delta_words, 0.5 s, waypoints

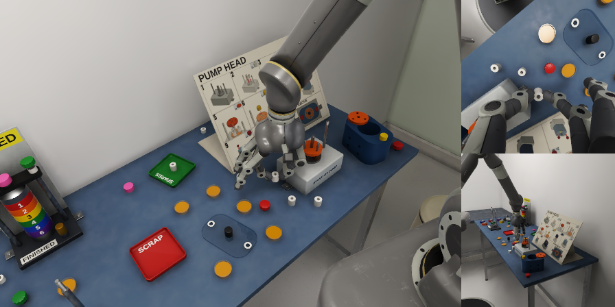R 72 615 586, -4 100 -1, -100 -4 -3, 12, tips 0 -18 175, 30 95 176, 0 17 177, -30 95 176. Base. Camera 703, -5 68 74, 100 7 0

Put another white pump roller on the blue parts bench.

R left 22 down 61 cw 9 close 12t500520491i500500500m500470485r500500500 B500500500
